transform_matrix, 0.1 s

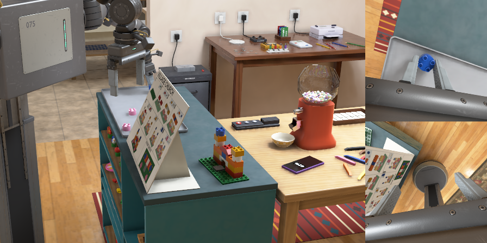R 456 -37 363, 0 0 -100, 0 -100 0, 110. L -64 866 41, 15 20 -97, 80 -60 0, 30. Base. Camera 1295 -1184 803, -47 81 -36, 86 51 2
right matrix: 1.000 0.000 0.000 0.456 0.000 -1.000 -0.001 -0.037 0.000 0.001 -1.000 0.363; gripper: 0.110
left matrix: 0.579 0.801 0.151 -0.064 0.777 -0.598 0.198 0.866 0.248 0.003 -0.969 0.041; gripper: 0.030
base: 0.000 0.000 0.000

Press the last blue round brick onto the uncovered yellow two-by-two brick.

right matrix: 1.000 0.000 0.000 0.456 0.000 -1.000 0.000 -0.038 0.000 0.000 -1.000 0.363
left matrix: 0.575 0.804 0.151 -0.051 0.779 -0.595 0.198 0.857 0.249 0.004 -0.968 0.063; gripper: 0.000
